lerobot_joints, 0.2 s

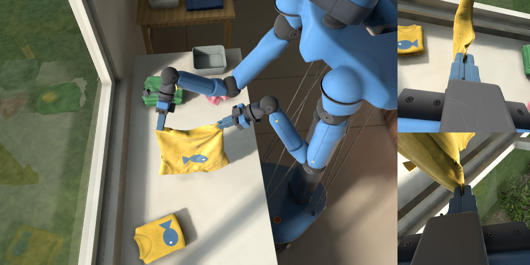R joints -5 35 94 30 -99 -140, 669 -50 445, 37 54 -76, 24 74 63, 4. L joints -51 -8 144 -35 -85 27, 417 3 448, 85 -15 -51, -17 -99 0, 5. Torso joints 837. Base. Camera 641 850 1676, -8 -56 -83, -98 22 -5
{"right_j1.pos": -5.1, "right_j2.pos": 35.0, "right_j3.pos": 93.8, "right_j4.pos": 30.4, "right_j5.pos": -98.8, "right_j6.pos": -140.2, "right_grip.pos": 4, "left_j1.pos": -50.8, "left_j2.pos": -7.9, "left_j3.pos": 144.4, "left_j4.pos": -34.7, "left_j5.pos": -85.3, "left_j6.pos": 26.7, "left_grip.pos": 5, "t1.pos": 836.8, "forward.pos": 0.0, "left.pos": 0.0, "turn_left.pos": 0.0}

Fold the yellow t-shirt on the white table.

{"right_j1.pos": -2.4, "right_j2.pos": 36.4, "right_j3.pos": 92.8, "right_j4.pos": 34.6, "right_j5.pos": -97.1, "right_j6.pos": -145.4, "right_grip.pos": 6, "left_j1.pos": -53.4, "left_j2.pos": -5.9, "left_j3.pos": 143.9, "left_j4.pos": -37.9, "left_j5.pos": -85.0, "left_j6.pos": 27.4, "left_grip.pos": 7, "t1.pos": 836.8, "forward.pos": 0.1, "left.pos": 0.1, "turn_left.pos": 0.0}
